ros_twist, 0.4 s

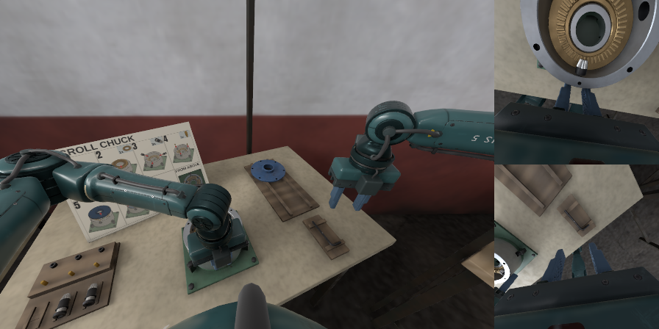R 391 -232 202, 0 0 -100, -10 -100 0, 46. L 300 67 90, 1 -1 -100, 39 -92 1, 21. Base. Camera 116 2 524, 80 2 -60, 2 -100 0

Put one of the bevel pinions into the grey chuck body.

right_twist: {linear: {x: 0.000, y: 0.000, z: 0.000}, angular: {x: 0.00, y: 0.00, z: 0.00}}
right_gripper: {position: 0.046}
left_twist: {linear: {x: 0.001, y: -0.001, z: 0.000}, angular: {x: 0.02, y: 0.00, z: 0.02}}
left_gripper: {position: 0.031}
cmd_vel: {linear: {x: 0.000, y: 0.000}, angular: {z: 0.000}}
